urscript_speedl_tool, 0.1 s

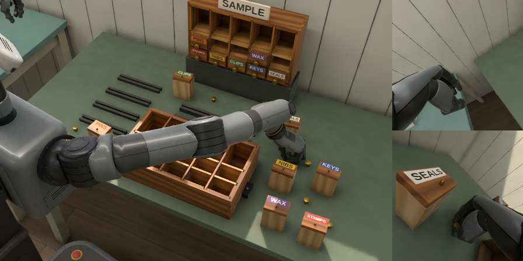R 309 1143 940, 0 100 -1, 98 0 -19, 9, tips 17 34 123, 25 60 125, 6 59 124, -13 40 66. L -661 899 1405, 0 100 0, -34 0 -94, 20, tips 17 -29 124, 25 -65 125, 6 -65 124, -13 -40 66. Base. Camera 1164, 0 73 68, 100 0 0

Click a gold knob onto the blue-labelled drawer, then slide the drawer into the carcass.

speedl(in_tool([0.000, 0.000, 0.000, 0.00, 0.00, 0.00]), a=5) # right
rq_move(255) # right
set_thumb([-0.010, -0.059, 0.034]) # right
set_index([0.001, 0.024, 0.007]) # right
set_middle([0.000, 0.026, 0.019]) # right
set_ring([0.000, 0.001, -0.011]) # right
speedl(in_tool([0.000, 0.000, 0.000, 0.00, 0.00, 0.00]), a=5) # left
rq_move(201) # left
set_thumb([0.000, 0.000, 0.000]) # left
set_index([0.000, 0.000, 0.000]) # left
set_middle([0.000, 0.000, 0.000]) # left
set_ring([0.000, 0.000, 0.000]) # left
set_base([0.000, 0.000, 0.00])
